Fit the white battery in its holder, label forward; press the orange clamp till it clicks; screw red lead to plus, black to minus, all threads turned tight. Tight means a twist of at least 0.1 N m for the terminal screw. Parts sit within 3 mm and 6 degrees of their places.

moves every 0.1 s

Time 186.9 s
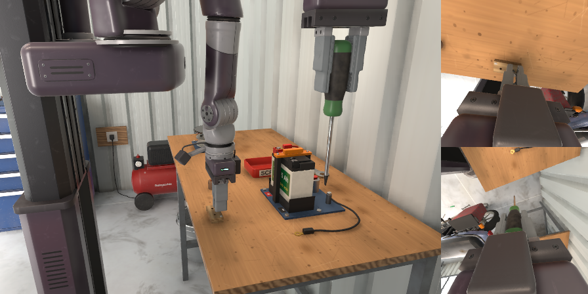C518 R542514361500600500600499510030e494407375 L500590414500600500524500403010e497464417

L498503500500499500500
L500502501
L500502501
L500502501
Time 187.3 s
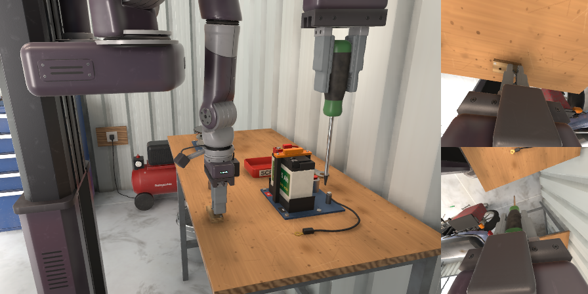C518 R542514361501600500600499510030e494407375 L500592414500600500525500403010e497465417

L500502501
hold
hold
L499501501
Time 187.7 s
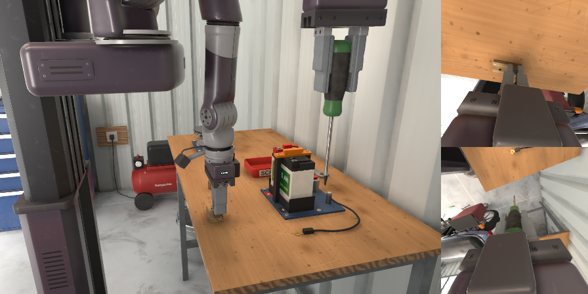C518 R542514361501600500600499510030e494407375 L500592414500600500525500403010e497465417

hold
hold
L499497501
L499494501
L502493501
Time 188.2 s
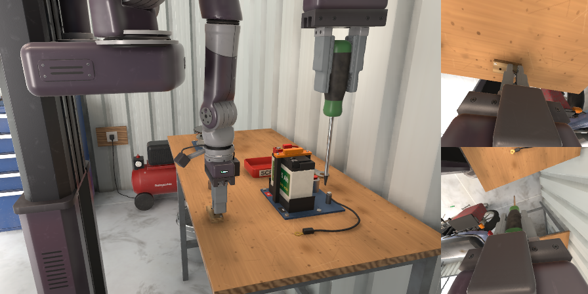C518 R542514361500600500600499510030e494407375 L500591414500600500525500403010e497464417

L504493502
hold
hold
hold
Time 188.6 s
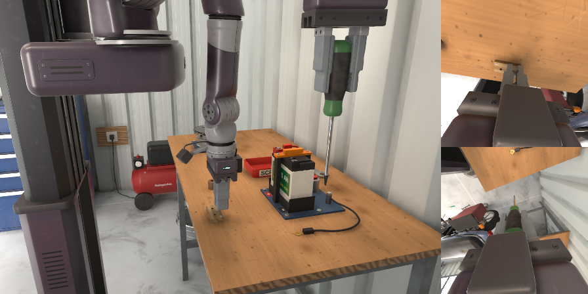C518 R542514361501600500600499510030e494407375 L501590415500600500525500403010e498463418

hold
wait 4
L495501500
L492503499500501500500
L493504499
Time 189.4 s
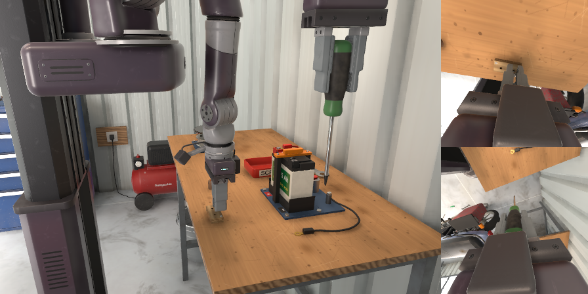C518 R542514361500600500600500510030e494407375 L500590414500600500524500403010e497463417

L498504500
L500503501
L500502502
L500502501
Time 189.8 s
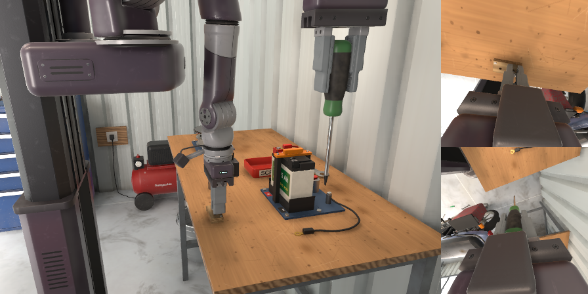C518 R542514361501600500600499510030e494407375 L499592414500600500524500403010e497465417

L500502501
hold
hold
hold
L499501501
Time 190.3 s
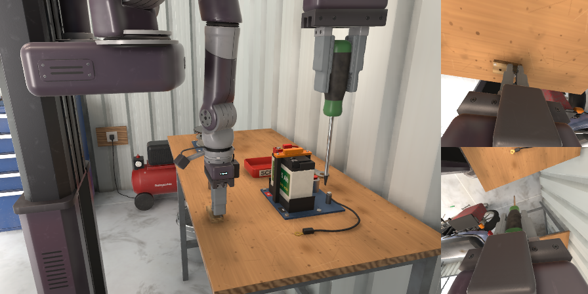C518 R542514361501600500600499510030e494407375 L500593414500600500524500403010e497466417

hold
L499501500
L499500500
hold
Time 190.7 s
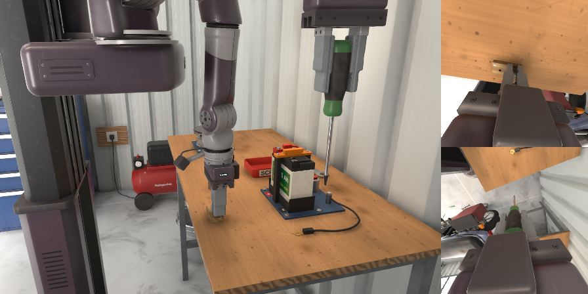C518 R542514361501600500600499510030e494407375 L500593414500600500524500403010e497466417

hold
L499499501500500500510
L499499501500500500508
hold
hold
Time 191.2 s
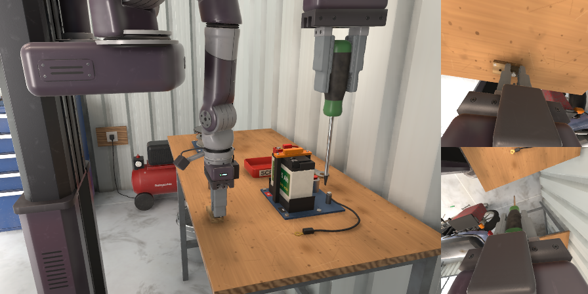C518 R542514361501600500600499510030e494407375 L500593414500600500524500403018e497466417

hold
hold
L499498500
L499494501
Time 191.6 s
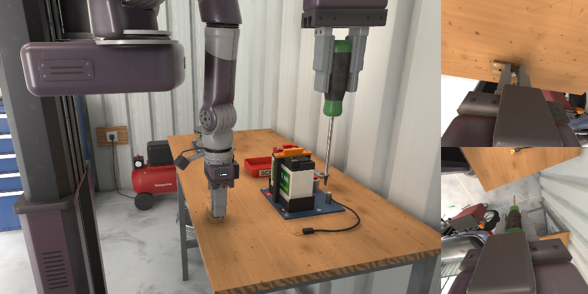C518 R542514361501600500600499510030e494407375 L499593414500600500524500403018e497466417

L500490501500500499503
L503489502
L504488502500500500500
L505488502
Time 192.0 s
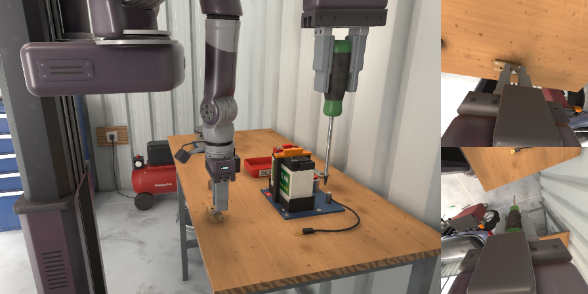C518 R542514361501600500600499510030e494407375 L501589415500600500524500403021e498462418

L503491501
L501496501
hold
hold
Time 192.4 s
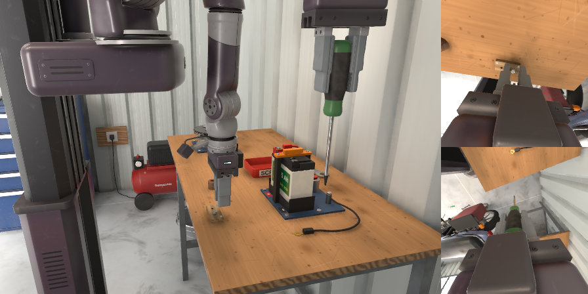C518 R542514361501600500600499510030e494407375 L502587415500600500524500403021e498460418

hold
L499499501
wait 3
L496506500
L493513499
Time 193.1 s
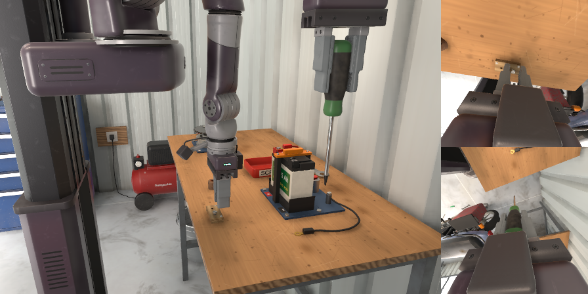C518 R542514361501600500600499510030e494407375 L502587415500600500524500403021e498461418

L493515500
L497512500
L499507501
hold
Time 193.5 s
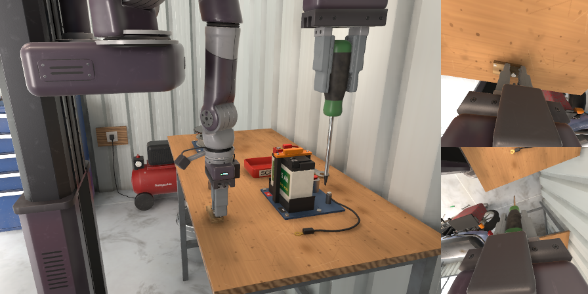C518 R542514361501600500600499510030e494407375 L500593414500600500524500403021e497466417

hold
hold
L499499500500500500488
hold
hold
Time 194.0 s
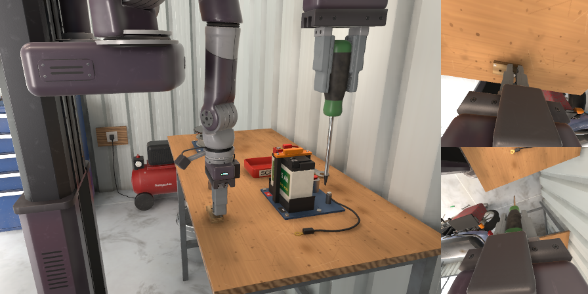C518 R542514361501600500600499510030e494407375 L500593414500600500524500403010e497466417

hold
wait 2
L499491501
L501483499
L511480492499501500500
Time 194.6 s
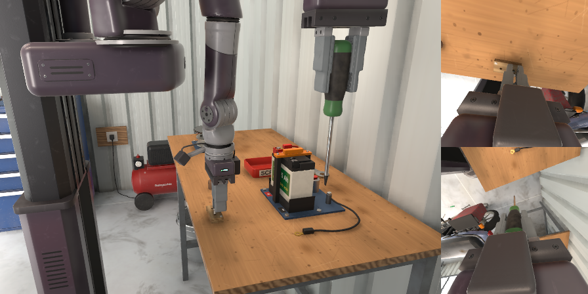C518 R542514361500600500600500510030e494407375 L500589414500600500524500403010e497463417

L522483483
L534490473500502500500
L543496467500503500500
L547499468500503500500
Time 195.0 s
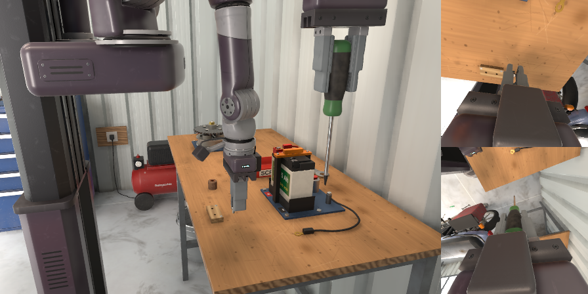C518 R542514361501600500600499510030e494407375 L513585404500600500521500402010e499461418

L547500473500502500500
L545503482500502500500
L543505492
L540507501499501499500
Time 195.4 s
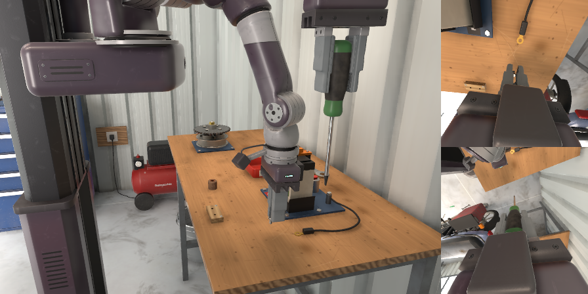C518 R542514361501600500600499510030e494407375 L533586396499600501518501402010e504471421

L536508506
L530508507
L523506507
L513503505
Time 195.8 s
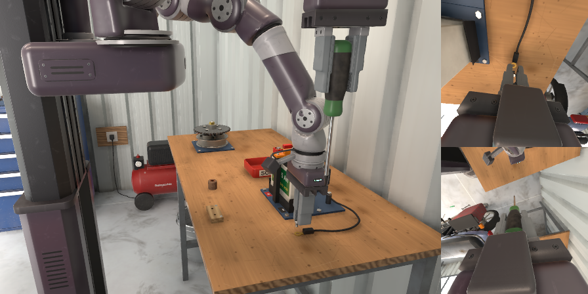C518 R542514361501600500600499510030e494407375 L546589398499600500518500402010e508481427

hold
hold
L499499500
hold
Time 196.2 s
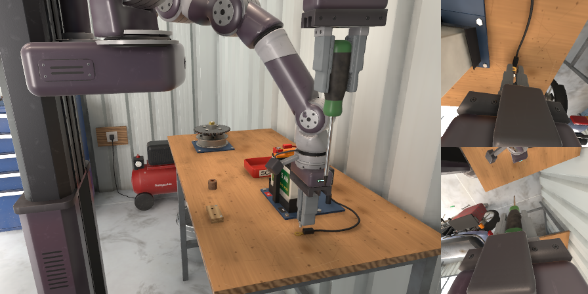C518 R542514361501600500600499510030e494407375 L547589398500600500518500402010e508482427

hold
hold
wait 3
L496501500
L495504500
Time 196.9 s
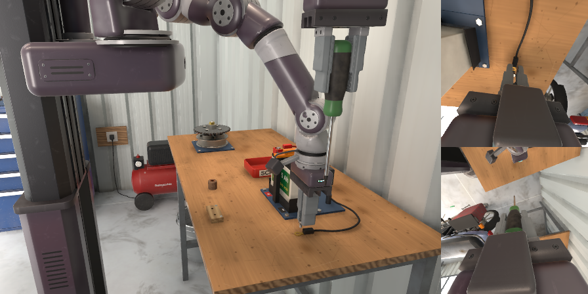C518 R542514361500600500600499510030e494407375 L547590398500600500518500402010e508482427

L495506500
L496506501
L497505501
L499503501
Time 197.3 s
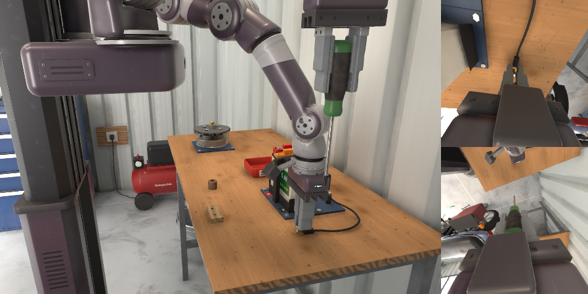C518 R542514361501600500600499510030e494407375 L546593398500600500518500402010e508484427

L500502501
hold
hold
hold
hold
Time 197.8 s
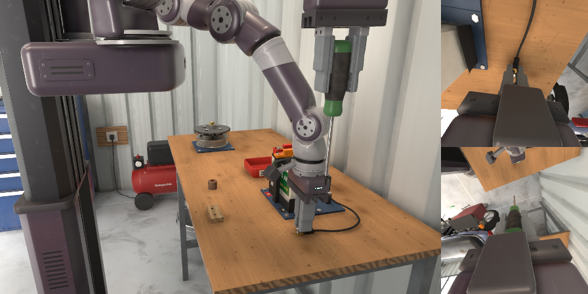C518 R542514361500600500600499510030e494407375 L546593398500600500518500402010e508486427

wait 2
L499499501
L499500501
hold
L500500501
L500500501
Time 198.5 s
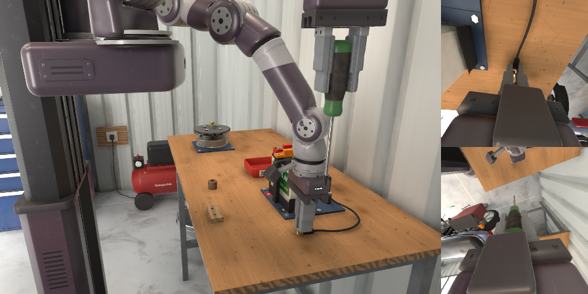C518 R542514361501600500600499510030e494407375 L546594398500600500518500402010e508486427

L499501501
hold
hold
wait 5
L498499501500500500506
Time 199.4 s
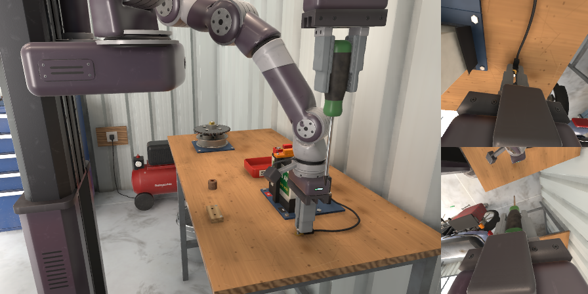C518 R542514361501600500600499510030e494407375 L546594398500600500518500402010e508487427

hold
hold
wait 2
L500499500
hold
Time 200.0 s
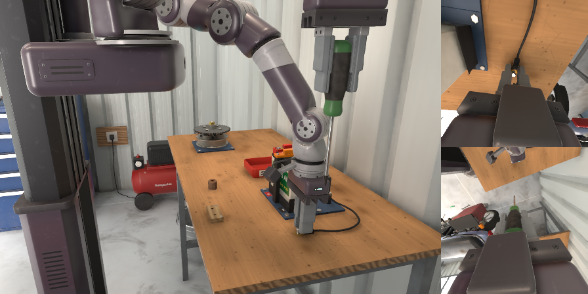C518 R542514361501600500600499510030e494407375 L546594398500600500518500402016e507487427

L499500500
L499502501
L499504501
L499504501
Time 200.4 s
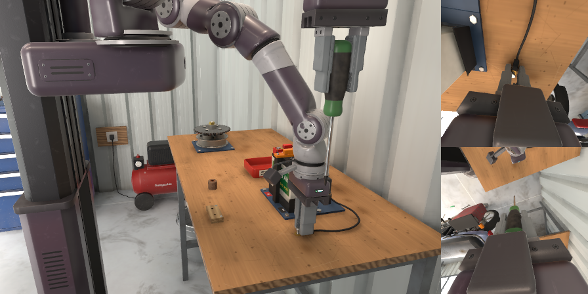C518 R542514361500600500600499510030e494407375 L546595398500600500518500402016e507488428

hold
hold
hold
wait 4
L499500501500500500497
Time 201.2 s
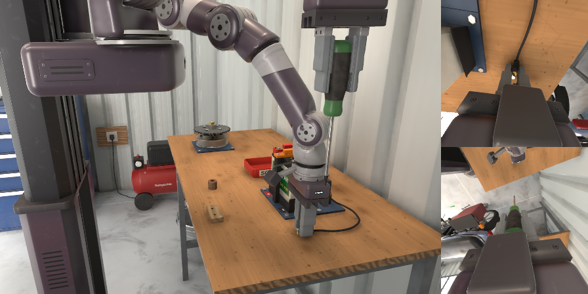C518 R542514361500600500600499510030e494407375 L546596398500600500518500402016e507489428

L499500501500500500496
hold
L499499501500500499497
hold
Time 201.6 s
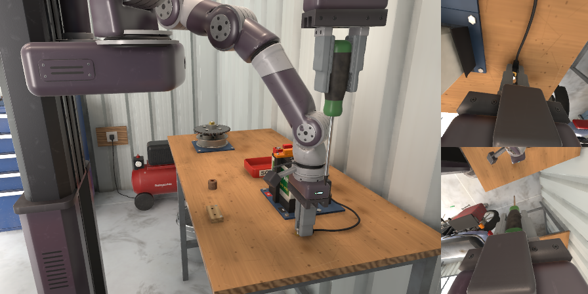C518 R542514361501600500600499510030e494407375 L547596398500600500518500402012e507489428

L498499500500500500500
hold
L499499501500500500496
L499499501500500500508
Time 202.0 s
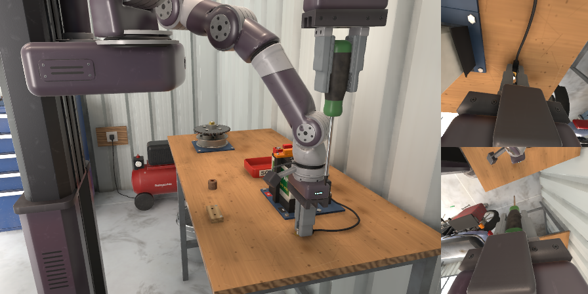C518 R542514361500600500600500510030e494407375 L546596398500600500518500402011e507489428

hold
hold
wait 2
L499495501499500500507
L499490501
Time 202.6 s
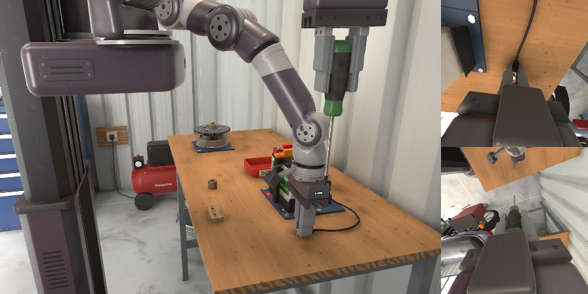C518 R542514361500600500600499510030e494407375 L546596398500600500518500402012e507489428

L499486501
L499484501501500500492
L499476501
L499466500500500500504
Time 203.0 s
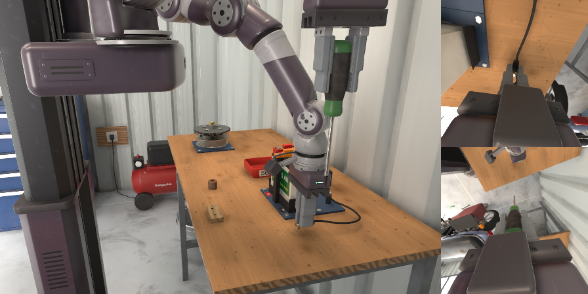C518 R542514361500600500600500510030e494407375 L546589398500600500518500402011e508480427

L499458500
L498455501
L498454501
L499454502
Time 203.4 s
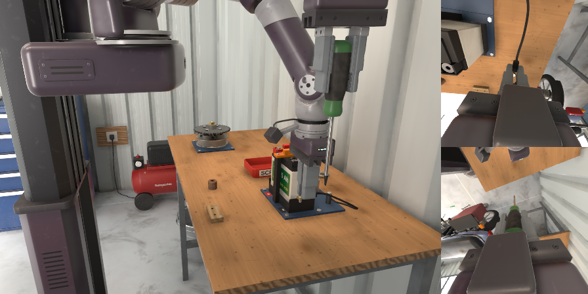C518 R542514361500600500600500510030e494407375 L546571398500600499518499402011e508462427

L500457507
L501463513501499500500
L502476522501498500500
L503488529500498501500
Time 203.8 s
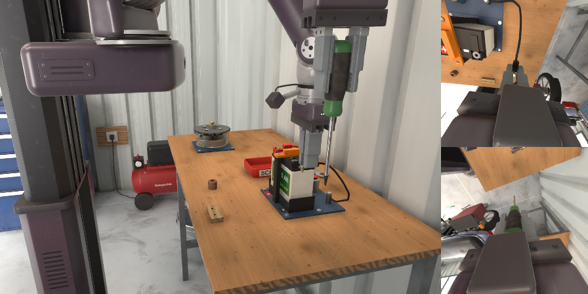C518 R542514361500600500600500510030e494407375 L547558402501600500519500402011e508449430

L503496532500498501500
L503499532500498500500
L503501532501498500500
L503501531500498499500
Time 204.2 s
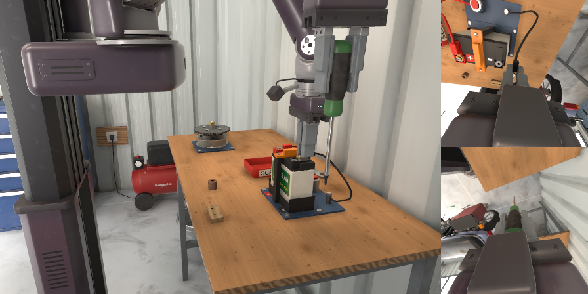C518 R542514361500600500600500510030e494407375 L549557416500600500522500402011e511445438

L502501526500498499500
L501501520
L501500512501499500500
hold
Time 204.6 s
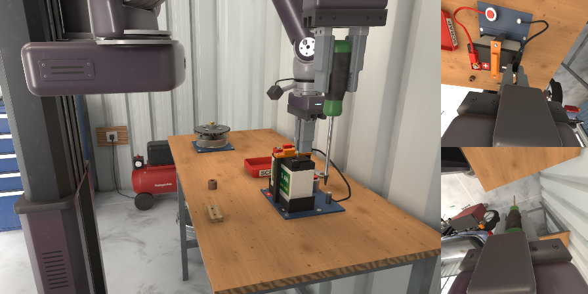C518 R542514361501600500600499510030e494407375 L550557424500600499524499403011e513444442

hold
hold
hold
hold
L495502497
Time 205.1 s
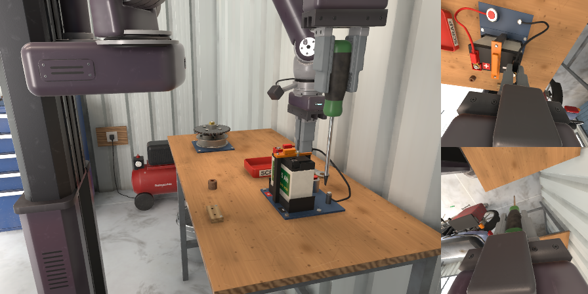C518 R542514361500600500600499510030e494407375 L550557425500600500524500403011e513444442

L492504495
L493505496
L496503498499500500500
hold
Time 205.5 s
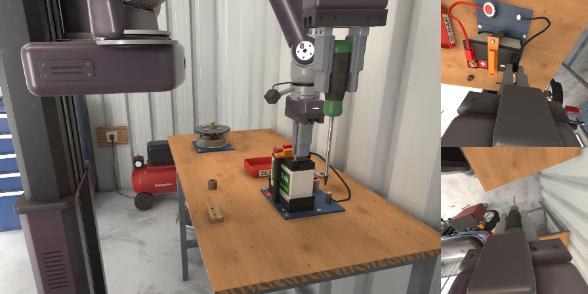C518 R542514361501600500600499510030e494407375 L548559423500600500524500403011e512445441

hold
hold
L499499501
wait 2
L500499501
L500500501
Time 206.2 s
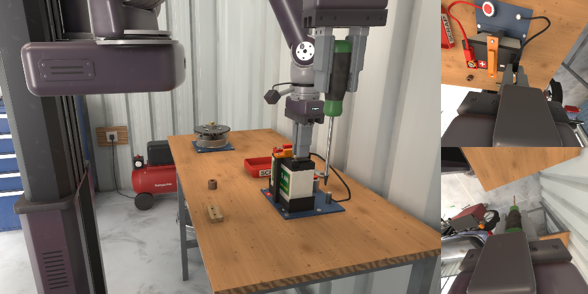C518 R542514361501600500600499510030e494407375 L548559423500600499524499403011e512445441

L500501501
L499501501
L499502501
L499503501
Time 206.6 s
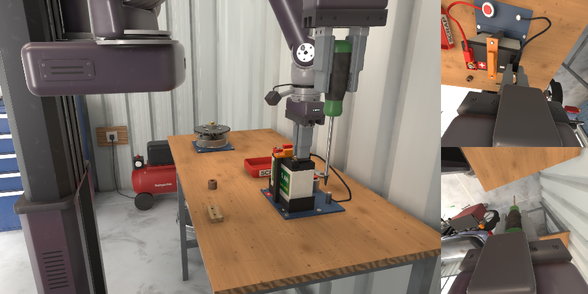C518 R542514361500600500600499510030e494407375 L549560423500600499524499403011e513446441

L499503501
L499502501
hold
L498500501
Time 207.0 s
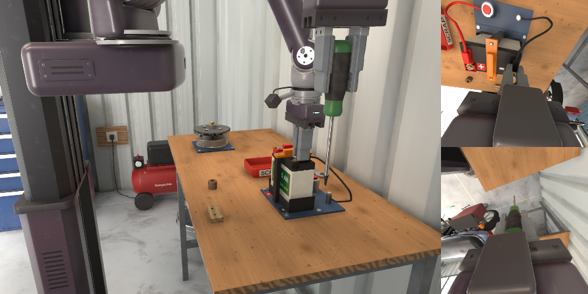C518 R542514361500600500600499510030e494407375 L549562423500600499524499403011e513447441

hold
hold
L499500501
hold
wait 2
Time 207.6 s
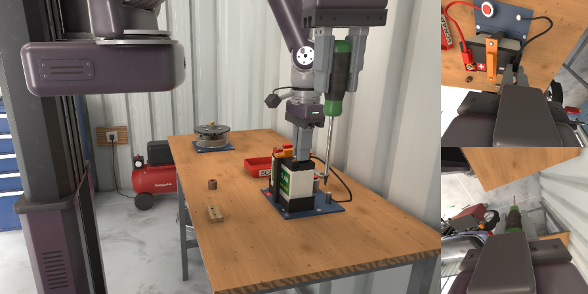C518 R542514361501600500600499510030e494407375 L549562423500600499524499403011e513447441

L498499501
hold
hold
hold
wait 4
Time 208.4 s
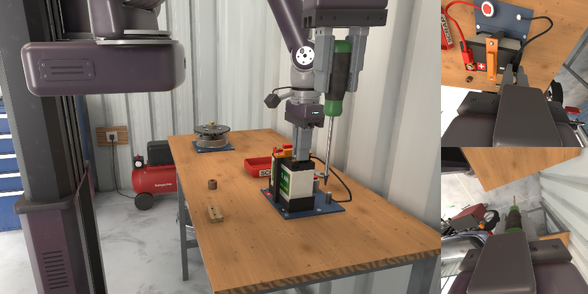C518 R542514361501600500600499510030e494407375 L548562423500600499524499403011e513447441

L499498502
hold
L498499502
L498499502
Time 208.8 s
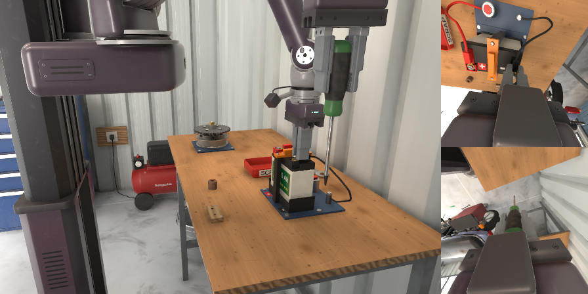C518 R542514361500600500600499510030e494407375 L548562423500600499524499403011e513447441

L498499502
L499499502
L499499502
L499499502
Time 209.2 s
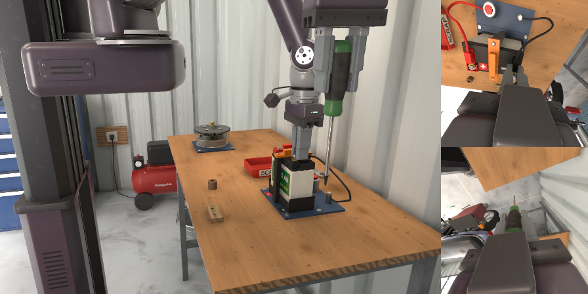C518 R542514361500600500600499510030e494407375 L548562424500600499524499403011e513447441

L498499502
hold
hold
hold
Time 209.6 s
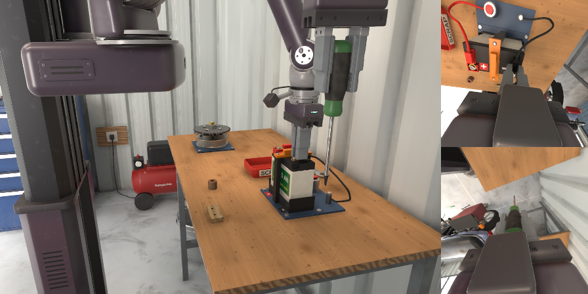C518 R542514361500600500600499510030e494407375 L548562424500600499524499403011e513446442

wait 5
L499500500
L499501500
L499501500
L499501500500500500522
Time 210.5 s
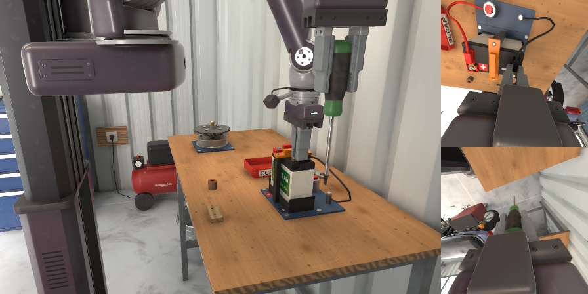C518 R542514361501600500600499510030e494407375 L548562424500600500524500403011e513447441

hold
L499500500
hold
hold
hold
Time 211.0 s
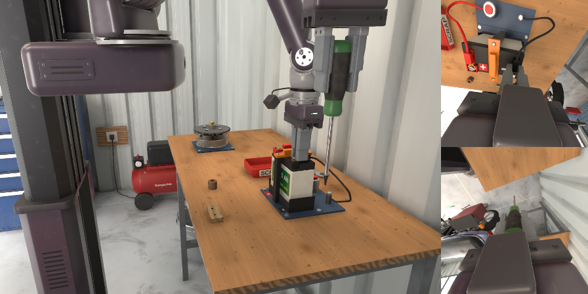C518 R542514361501600500600499510030e494407375 L548562424500600500524500403026e513447441

hold
hold
L499499502500500499500
L500498502501500495500
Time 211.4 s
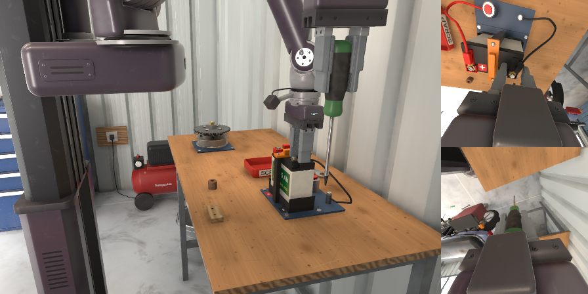C518 R542514361501600500600499510030e494407375 L548562424500600500524500403033e513447441

L501498502503500491500
L502496502504500487500
L502496501504500485500
L502496500504500483500
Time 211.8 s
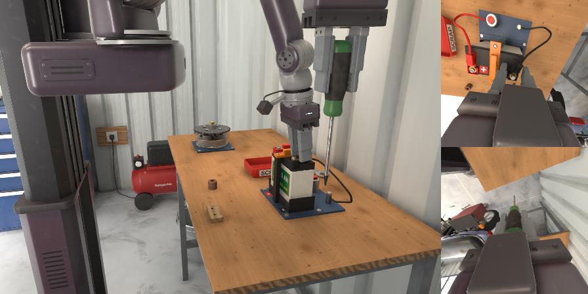C518 R542514361500600500600500510030e494407375 L550562425517598505524500403033e510444438

L502496501504500482500
L502496502504500480500
L502496502505500479500
L502498502506500479500
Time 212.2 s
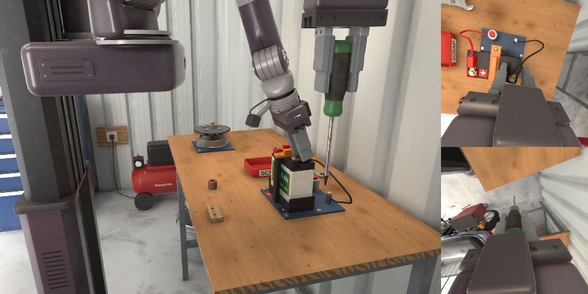C518 R542514361500600500600500510030e494407375 L551560425543590510524500403033e499447437

Re500499500 L503498502506500479500e469525501
L503498503505500479500
L502498503505500480500
L502498503505500481500
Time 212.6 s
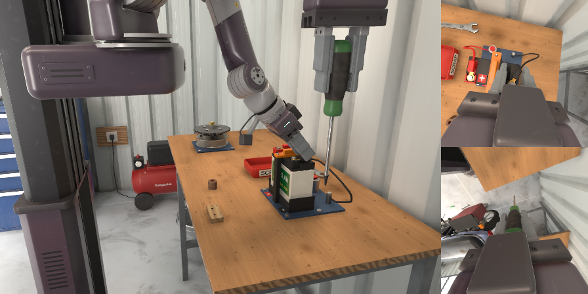C518 R542514361501600500600499510030e494407375 L553559425567573516524500403033e488457437

L501499502504500482500
L501499501503500485500
L500500501503500488500
L500500502502500492500
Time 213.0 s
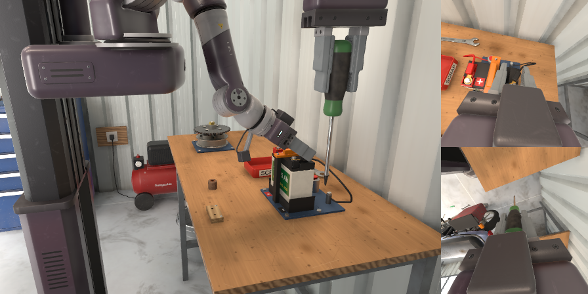C518 R542514361501600500600499510030e494407375 L553559425581556520524499403033e484465435

hold
hold
hold
hold
